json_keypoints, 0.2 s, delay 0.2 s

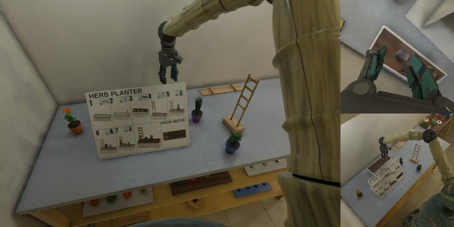R 882 -170 196, -1 -1 -100, -35 94 0, 56. Base. Head -12 43. Camera 131 -18 666, 71 -15 -69, -21 -98 0
{"arm": {"points": [883.7, -169.3, 316.3, 895.6, -205.5, 196.3, 869.0, -134.5, 196.3]}, "base": [0.0, 0.0, 0.000], "head": [-0.211, 0.757]}

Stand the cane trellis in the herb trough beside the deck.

{"arm": {"points": [831.9, -238.5, 358.0, 844.1, -298.0, 242.7, 772.8, -225.5, 242.6]}, "base": [0.2, 0.0, 0.000]}
